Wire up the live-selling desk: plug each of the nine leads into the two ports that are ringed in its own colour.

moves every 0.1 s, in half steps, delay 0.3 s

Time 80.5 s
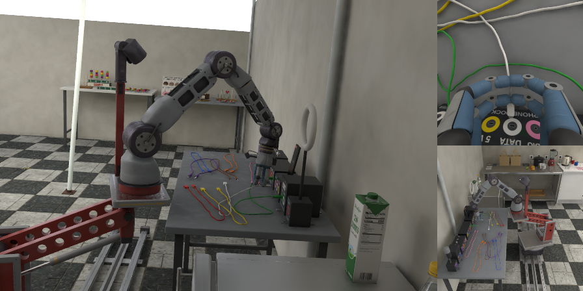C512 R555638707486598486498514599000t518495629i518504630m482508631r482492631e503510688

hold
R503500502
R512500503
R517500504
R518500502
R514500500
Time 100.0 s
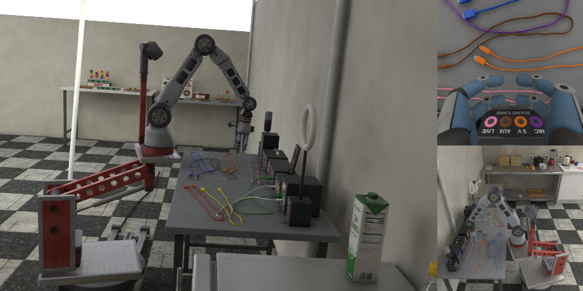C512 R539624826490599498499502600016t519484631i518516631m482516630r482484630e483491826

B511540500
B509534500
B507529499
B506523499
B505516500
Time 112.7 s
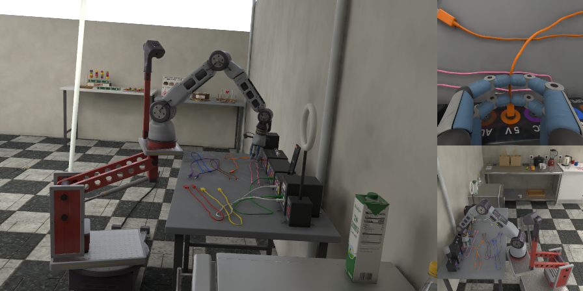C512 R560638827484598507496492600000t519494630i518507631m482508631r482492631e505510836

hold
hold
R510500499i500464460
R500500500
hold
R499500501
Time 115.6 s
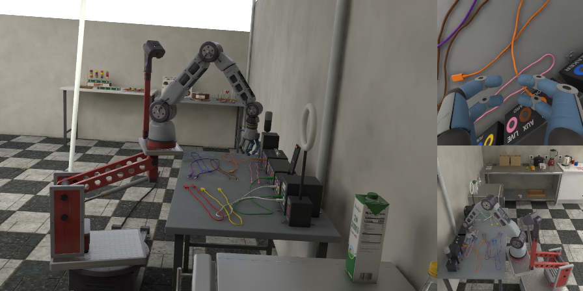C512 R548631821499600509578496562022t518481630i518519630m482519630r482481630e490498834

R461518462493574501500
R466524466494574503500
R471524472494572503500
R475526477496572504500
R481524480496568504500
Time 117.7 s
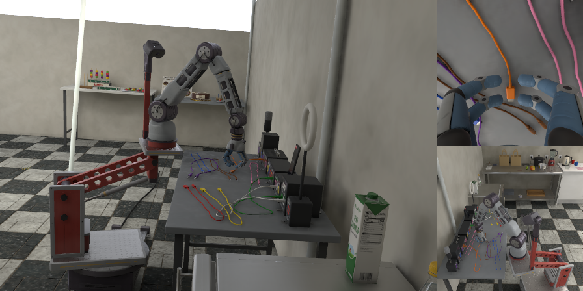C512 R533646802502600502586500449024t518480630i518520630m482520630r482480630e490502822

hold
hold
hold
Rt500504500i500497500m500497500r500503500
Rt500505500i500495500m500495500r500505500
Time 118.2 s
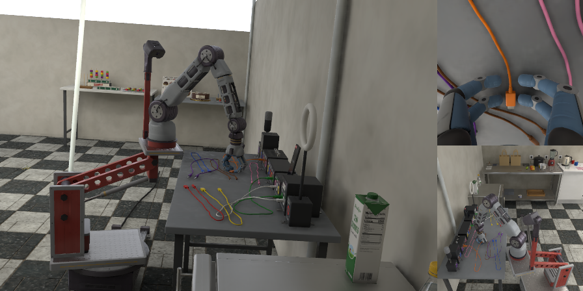C512 R532650802501600503586500450024t518480630i518520631m482520630r482480630e492504820

hold
Rt500503500i500495500m500495500r500505500
Rt500502500i500495500m500495500r500505500
Rt500502500i500495500m500498500r500505500
Rt500503500i500495500m500501500r500499500
Rt500503500i500495500
Rt500504500i500495500r500499499
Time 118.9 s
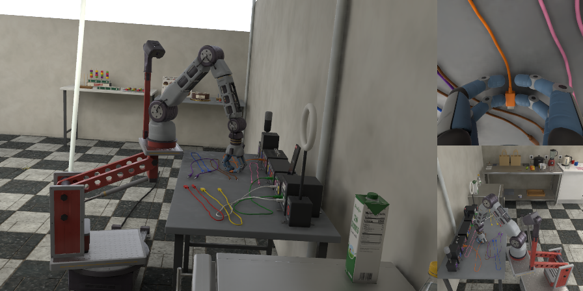C512 R532650802501600503586500450010t518486630i518512631m482515631r482485631e492504820

Rt500504500i500495500
Rt500504500i500496500
Rt500503500i500496500
Rt500503500i500495500
Rt500504500i500494499
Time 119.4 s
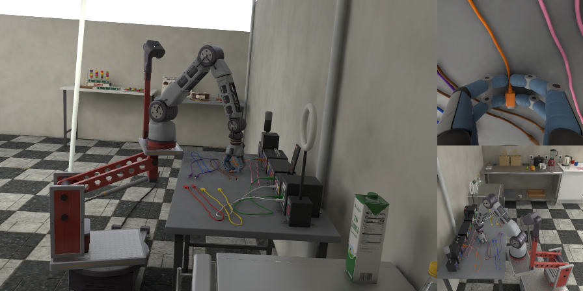C512 R532650802501600503586500450000t518491630i518506631m482516631r482484631e492504820

hold
Rt500505496i500491494m500492496r500507497
Rt500516487i500475479m500476484r500523485
Rt500524477i500465462m500466470r500534471
Rt500527474i500463456m500464467r500536467
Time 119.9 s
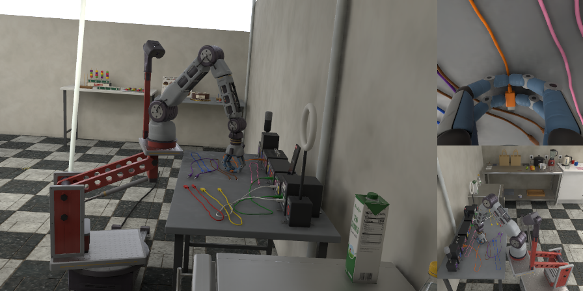C512 R532650802501600503586500450000t518492632i518505633m482515631r482485630e492504820

Rt500527473
hold
hold
Rt502524477i500465460m500464466
hold
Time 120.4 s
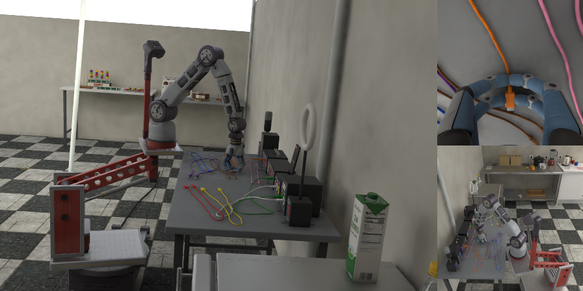C512 R532650802501600503586500450000t517495630i518503631m482514630r482486630e492504820

Rt502525477
hold
Rt499525476
hold
hold
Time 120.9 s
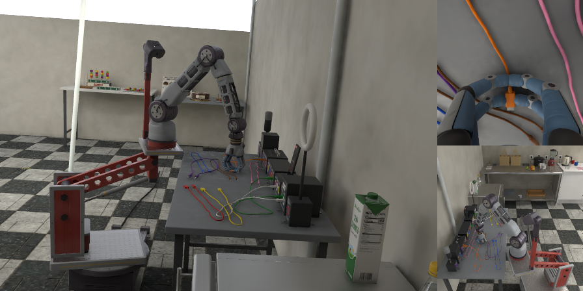C512 R532650802501600503586500450000t520495630i518503631m482514630r482486630e492504820

hold
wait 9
R500492500
R501482499
R502470496500490500500
R504462493501476499500
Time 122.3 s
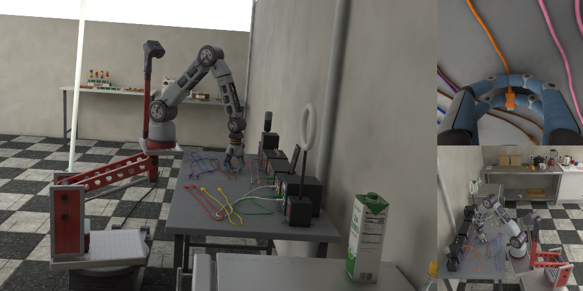C512 R532650802501600503586500450000t517495630i518504631m482514630r482486630e492504820

R505454487501460499500
R509450480501448499500
R514452465501438501500t501521479i500467465m500467471r500533472
R520458448501432501500t501518483i500471471m500470477r500530477
R520472431501428501500t501514486i500475477m500474482r500526482
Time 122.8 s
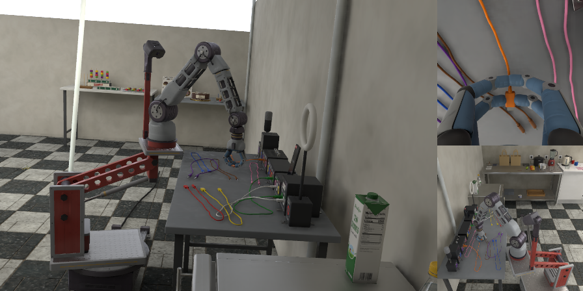C512 R534640800501600504596500472000t517495630i518504631m482514630r482486630e486499822

R521482423503428500500t500510490i500481483m500479487r500521487
R522490419501428501500t500506493i500487489m500484491r500516491
R522494419501428501500t500502497i500493494m500490495r500510495
R522500419501426501500t500498500i500500499m500497499r500503499
R522502419501428501500t500498501i500501500
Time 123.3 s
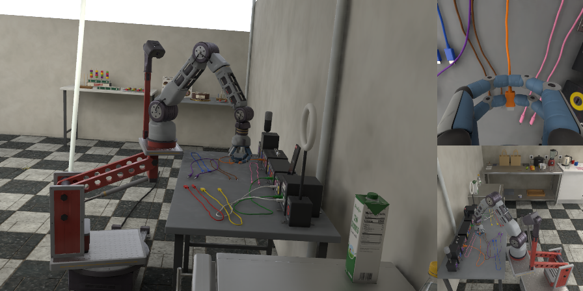C512 R539633783498600505595500532000t518493629i518503630m482514630r482486630e486501815

R525502419501428501500
R528502422499428501500i500500499
R531506424499426501500t500504497i500493495m500490495r500510495
R533510433499428501500t500514488i500479480m500476482r500525482
R540514449501434501500t500522479i500471466m500466468r500535468
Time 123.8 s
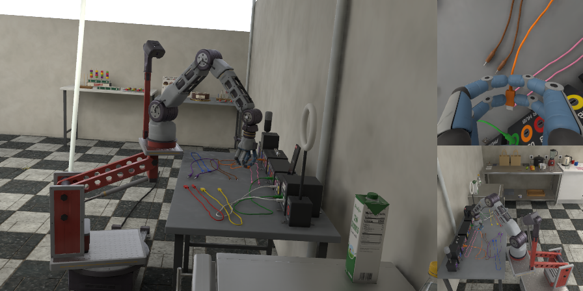C512 R545633763493600504558501582000t518490630i518504630m482514631r482486631e491511805

R543516464501440501500t500518484i500474473m500468472r500533472
R544518480499452501500t500514489i500479480m500471478r500529478
R540516490497466500500t500510492i500483485m500475483r500524483
R533512497499482499500t500506495i500488490m500480487r500519488
R524510496500492500500t500502498i500494495m500486492r500514492
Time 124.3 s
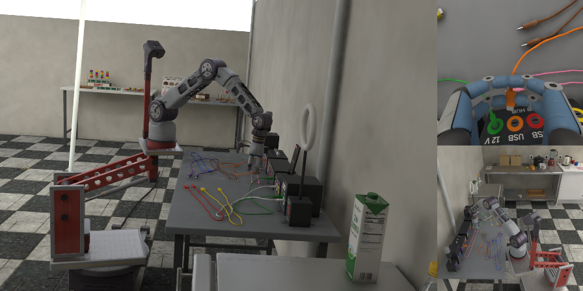C512 R555636751491600500507501600000t518493627i518503627m482514631r482486630e498522799

R513504499t500498500i500500499m500492495r500508496
Rt500496502i500504502m500497498r500503498
hold
Rt500498502i500503502r500503498
R500500500t500510494i500486490m500482489r500517489
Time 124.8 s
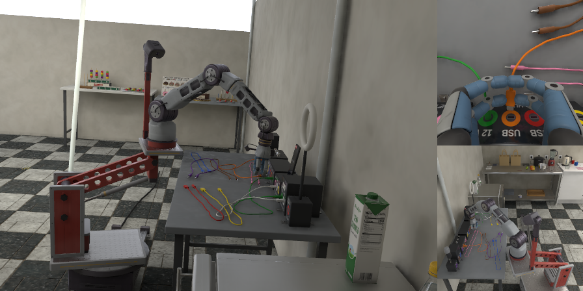C512 R560638750491600498498502600000t518490627i518504627m482514631r482486631e501526799

Rt500521485i500473475m500470476r500530476
Rt500524479i500469466m500464465r500536465
Rt500519484i500473472m500466469r500534469
Rt500515488i500476478m500469475r500531475
Rt500512491i500480483m500473481r500527481
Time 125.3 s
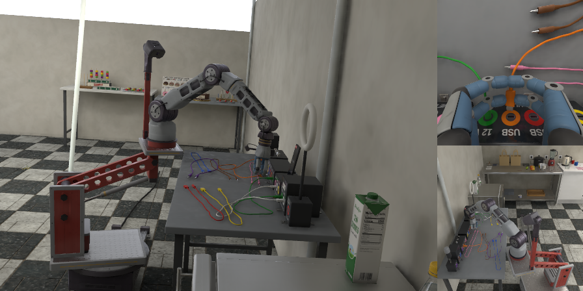C512 R560638750491600498498502600000t518493626i518503626m482514630r482486630e501526799

R497500500t500508494i500485488m500478485r500522486
R486500500t500504497i500490493m500483490r500517490
R470500498500500497500t500500499i500496497m500488493r500511494
R451500497502500496500t500496502i500502502m500495498r500504498
R434500497500500494500t500496503i500504503m500497499r500503499
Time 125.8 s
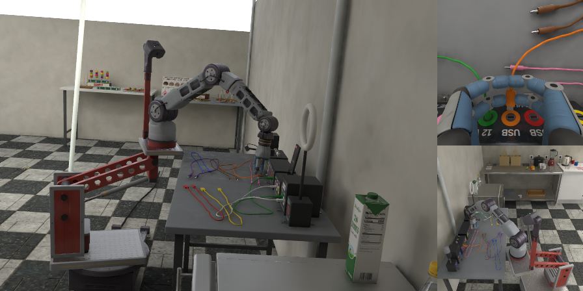C512 R558638750491600498498502600000t518492627i518503627m482514631r482486630e500525799

R414498493500500494500t500497502
R398498491502500493500t500505498i500494497m500490495r500510495
R390500488503500494500t500517489i500478482m500476482r500524482
R393504488502500493500t500525480i500469467m500465468r500535468
R406512487500500494500m500465467r500535467
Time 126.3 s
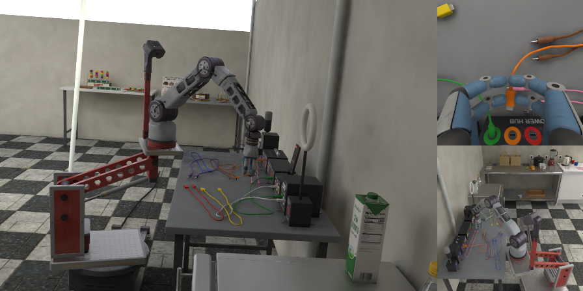C512 R541638749496600499498501600000t518489629i518505629m482514631r482486631e490515798

R421520489500500494500t500517486i500474475m500468473r500532473
R451536494502500496500t500513489i500478480m500472478r500528479
R477544497502500496500t500509492i500483486m500476484r500523484
R497544500t500505495i500488490m500481488r500518488
R500532500500500497500t500501498i500494496m500487493r500513493
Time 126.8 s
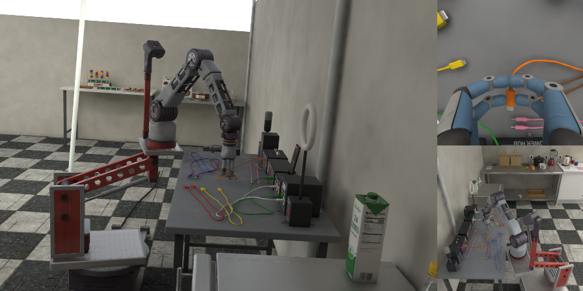C512 R520642746502600499498501600000t518493627i518503627m482514631r482486630e478509794

R501518501t500498501i500501500m500493497r500507497
Rt500496502i500504502m500497498r500503498
R500500500i500504502
hold
Rt500510494i500486490m500482489r500517489
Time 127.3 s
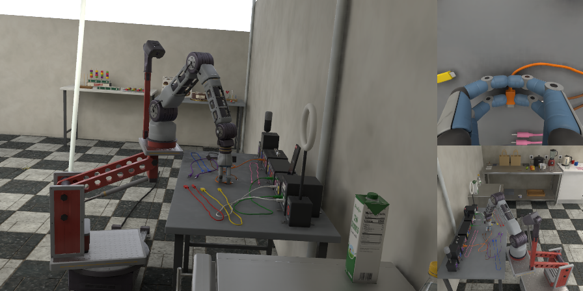C512 R519649746503600500498500600000t519489628i518505628m482514631r482486631e479513791

Rt500521485i500473475m500470476r500529476
Rt500524479i500469466m500464465r500536465
Rt500519485i500474474m500467471r500533471
Rt500515489i500477480m500471477r500529477
Rt500512491i500480483m500473480r500527480
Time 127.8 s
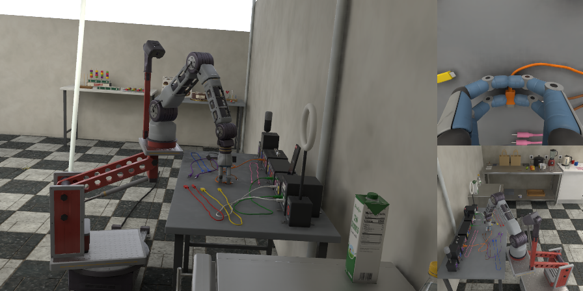C512 R519649746503600500498500600000t518493627i518503627m482514630r482486630e479513791

Rt500503495i500491491m500481487r500519487
Rt500488502i500512501m500496496r500503497
Rt500478504i500526504m500507500r500493500
Ri500527506m500509501r500491501
Rt500489502i500517503m500510501r500490501
Rt500498501i500505501m500505501r500495501
Rt500502500i500499500r500499500
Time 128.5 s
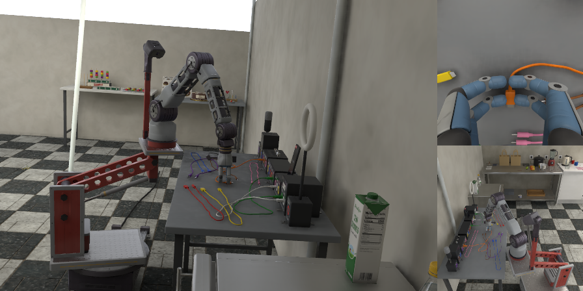C512 R519649746503600500498500600031t518475630i518522630m482518630r482482630e479513791

R500496500t500503500i500498500
R500484500t500503500i500497500m500499500
R500472500
R500462500t500502500i500498500
R500462500
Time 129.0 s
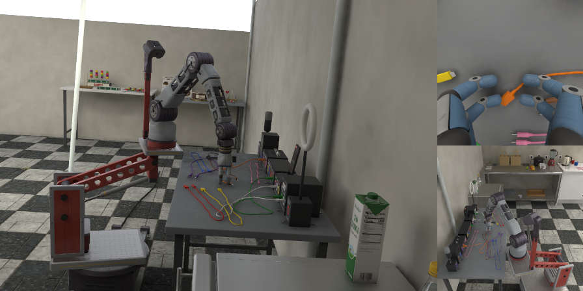C512 R519648746503600500498500600036t518474630i518526631m482523631r482478630e479512792

R500474500i500499500
Rt500501500i500499500
Ri500499500
Rt500501500i500499500
hold
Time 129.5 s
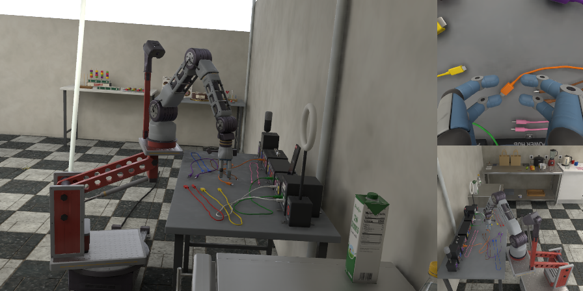C512 R519641746503600500498500600031t518476630i518524631m482522631r482478630e477508795

R501502501500506500500t500503500i500497500m500498500r500502500
R504508504500516500500t500505498i500492497m500491497r500508497
R508514509500528500500t500501500i500499500m500499500r500501500
R510520510500540500500t500503499i500494498m500494498r500506498
R508522509500552500500t500499501i500502501m500503501r500497501
R505522506500558500500r500498501
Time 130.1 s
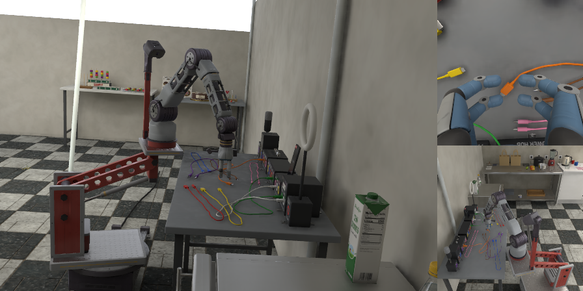C512 R520642747503600500509500600021t518481629i518518629m482517629r482482629e478509795

R503520503500560500500
R501518501500556500500m500502501
R500516500500546500500i500501501
R500514500500534500500
R500512500500522500500
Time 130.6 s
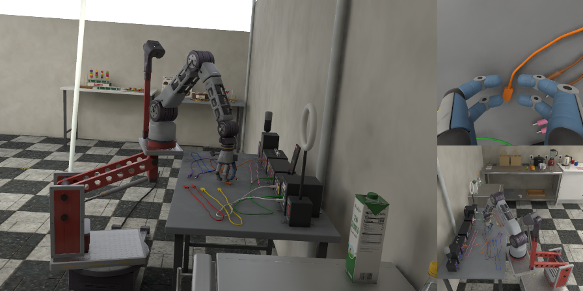C512 R521647748503600498553500585024t518480630i518520630m482520630r482480630e480511794

R500510500
R500506500
hold
hold
Rt500503500i500498500m500498500r500502500
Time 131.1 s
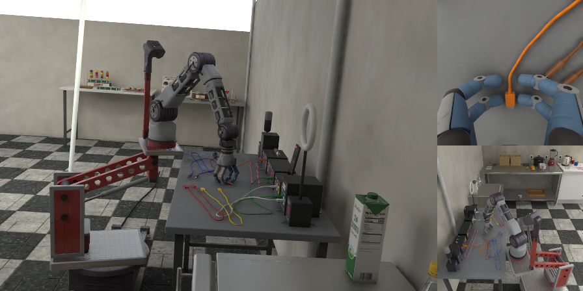C512 R521650748503600498567500574025t518480630i518520631m482520631r482480630e481513793

Rt500505500i500495500m500495500r500505500
Rt500505500i500495500
Rt500504500i500495500m500495500r500505500
Ri500495500m500495500r500505500
Rt500502500i500495500m500499500r500499500
Rt500503500i500495500r500499500
Rt500504500i500495500m500500499
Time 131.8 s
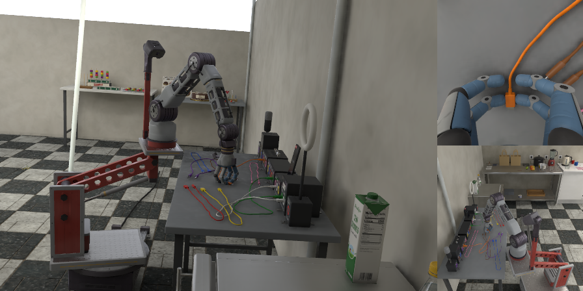C512 R521650748503600498567500574014t518485630i518515631m482515631r482485631e481513793

Rt500504500i500495500
Rt500504500i500495500
Rt500503500i500495500
Rt500503500i500494500
Rt500504500i500494499
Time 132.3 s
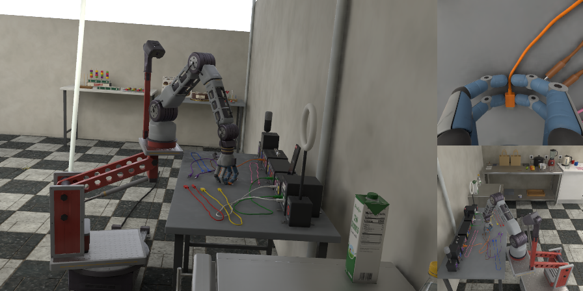C512 R521650748503600498567500574002t518490630i518508631m482515631r482484631e481513793

Rt500505499i500494499
Rt500506495i500489493m500490495r500510495
Rt500517486i500474478m500475483r500526483
Rt500525476i500465461m500465469r500535469
Rt500526475i500464458m500465466r500537466
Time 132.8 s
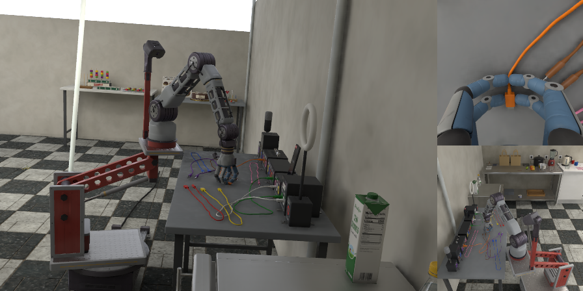C512 R521650748503600498567500574000t518492632i518506633m482515631r482484631e481513793

Ri500465460m500464467
Rt500524477i500465461
hold
Ri500465462
Rt501525478
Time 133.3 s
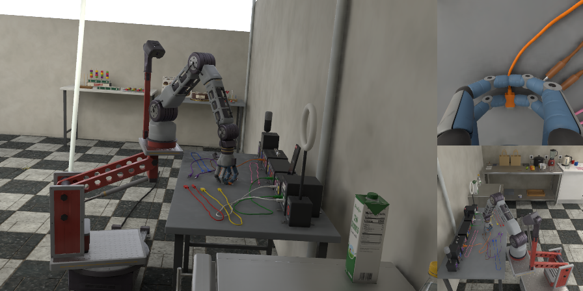C512 R521650748503600498567500574000t518494630i518504630m482513630r482485630e481513793

hold
R500492500
R500480500
R506462500500494500500
R511448500499484501500
R528438501500470503500
R548434501500460503500
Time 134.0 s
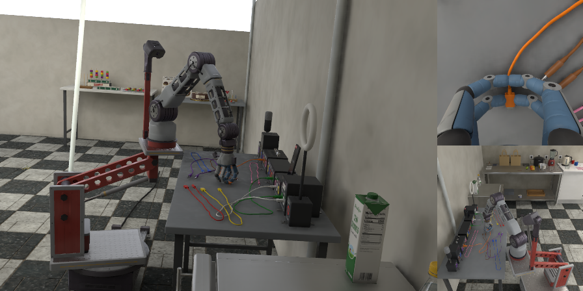C512 R521648748503600498567500574000t519493630i518504630m482513630r482485630e480511794

R573448505501450504500
R592470507498442504500
R603498507498440504500
R602512506498444504500
R589520504498454504500
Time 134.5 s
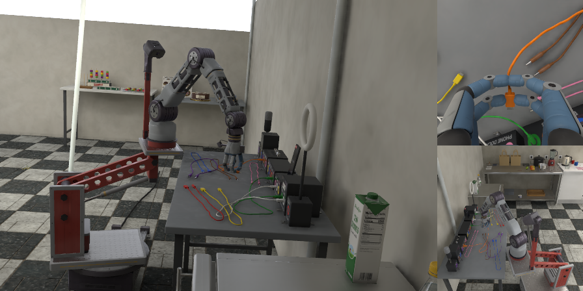C512 R533634749501600498540501592000t519493630i518504630m482513630r482485630e484509800

R575520504499466501500
R557518502500478500500
R544516500
R526510498
R513504499
